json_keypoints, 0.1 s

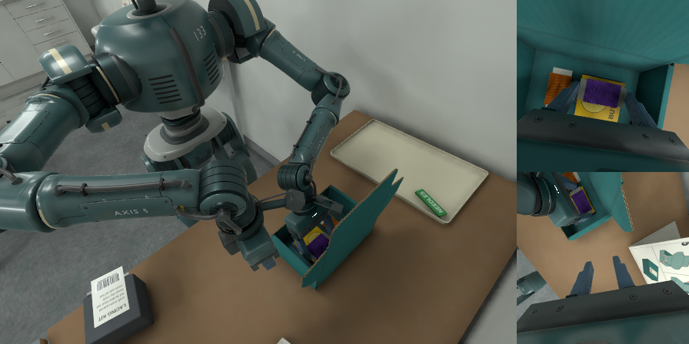R 516 -121 996, 8 14 -99, 96 -26 4, 36. L 524 40 822, 43 -1 -90, -1 -100 0, 83. Base. Camera 703 -227 1459, -56 37 -74, 64 76 -11
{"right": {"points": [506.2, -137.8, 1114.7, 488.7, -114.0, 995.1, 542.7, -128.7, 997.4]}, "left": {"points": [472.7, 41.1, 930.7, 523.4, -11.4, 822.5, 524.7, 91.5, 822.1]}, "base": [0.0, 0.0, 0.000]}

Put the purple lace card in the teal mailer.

{"right": {"points": [506.0, -138.1, 1114.7, 488.5, -114.2, 995.0, 542.5, -128.9, 997.3]}, "left": {"points": [472.7, 41.1, 929.2, 522.6, -18.4, 820.4, 524.0, 99.4, 820.4]}, "base": [-0.2, 0.0, 0.000]}
